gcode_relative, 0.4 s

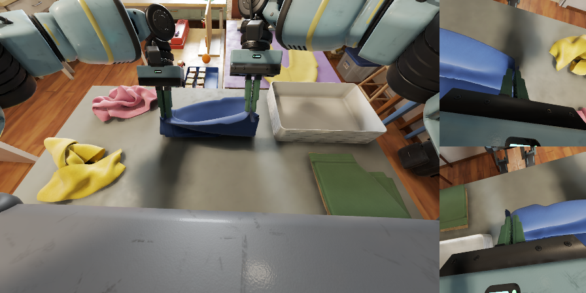R 482 -66 155, -66 0 -75, -1 100 0, 4. L 500 170 104, -64 -1 -77, -1 100 -1, 5. Base. Camera 203 2 424, 51 2 -86, 4 -100 0

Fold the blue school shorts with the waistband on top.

T1 G91 G1 X27.3 Y0.0 Z-21.2 A0.2 B-3.6 C0.0 S0.0
T2 G91 G1 X12.7 Y0.2 Z-14.7 A0.0 B0.0 C0.0 S0.0
